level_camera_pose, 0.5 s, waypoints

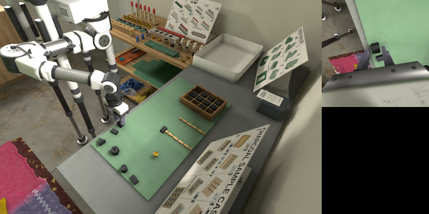R -183 676 555, 0 100 0, 77 0 -64, 35. Base. Camera 1526, 1 72 69, 100 -2 0
R454669389500600500577500436035 B500500500

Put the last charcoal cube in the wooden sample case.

R454672389500600500577500436035
